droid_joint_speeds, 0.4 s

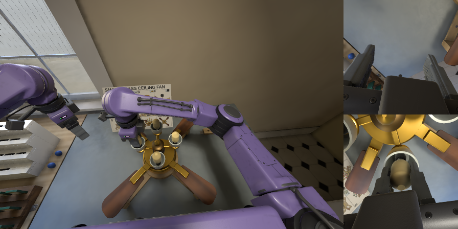R joints 87 -2 106 91 -43 -134 -125, 378 117 254, 0 1 -100, -100 5 0, 31. L joints 137 76 64 117 -26 -128 42, 410 330 311, 0 0 -100, -70 -72 0, 81. Torso joints 763. Base. Camera 129 -6 677, 66 -6 -75, -9 -100 0

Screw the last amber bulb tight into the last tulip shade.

[0.42, 0.07, -0.36, 0.00, 0.06, 0.58, 1.73, 0.76, 0.01, 0.00, 0.00, 0.00, 0.01, -0.01, 0.01, 0.14, -0.003, 0.000, 0.000, 0.000]
